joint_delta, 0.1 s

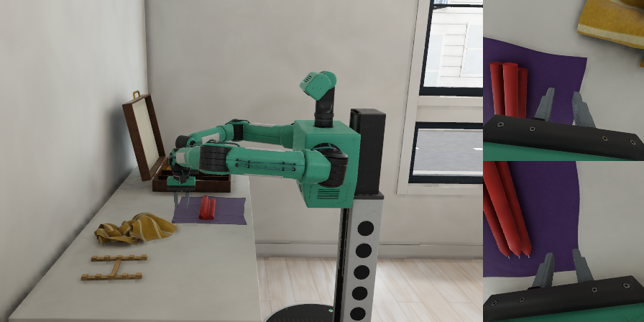R joints 88 40 -90 96 -92 89 -37, 619 -198 65, 0 1 -100, 100 5 0, 31. L joints 98 13 -105 84 98 -77 -21, 619 -10 53, 1 0 -100, 100 1 1, 31. Torso joints 575. Base. Camera 405 1667 686, -2 -97 -25, -100 1 2

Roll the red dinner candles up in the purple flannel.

R482486494488485484522500 L487502496493489508493500 B500500500
